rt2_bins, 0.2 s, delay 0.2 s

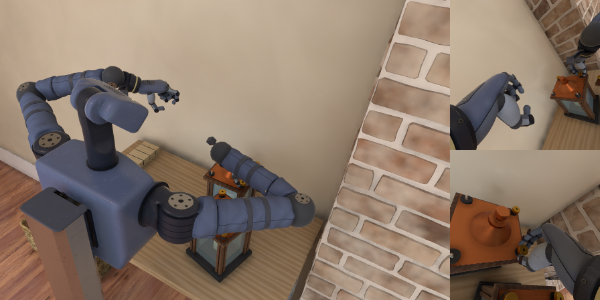R 490 -206 1073, 5 -2 -100, 88 -47 5, 18, tips 15 30 124, 25 63 126, 6 63 125, -10 43 56, -22 42 51. L 480 115 1282, 33 -34 -88, -62 63 -47, 18, tips 17 -24 106, 17 -70 108, 6 -44 74, -10 -40 66, -21 -39 60. Base. Camera -450 -606 1994, 71 36 -61, 51 -86 7

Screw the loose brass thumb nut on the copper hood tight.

0 128 128 128 128 128 175 187 128 126 128 128 130 128 128 131 128 128 128 128 128 128 128 128 128 128 128 128 128 207 128 128 128 128 128 128 128 128 128 128 128 128 128 128 128 128 128 128
